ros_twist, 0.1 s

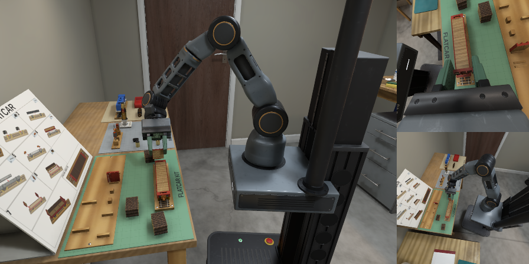R 430 104 82, -18 79 -59, 98 22 0, 35. Base. Camera 274 816 477, 3 -91 -42, -100 -4 1

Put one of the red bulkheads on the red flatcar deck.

twist: {linear: {x: -0.009, y: -0.003, z: -0.004}, angular: {x: 0.00, y: 0.00, z: 0.00}}
gripper: {position: 0.025}
cmd_vel: {linear: {x: 0.000, y: 0.000}, angular: {z: 0.00}}
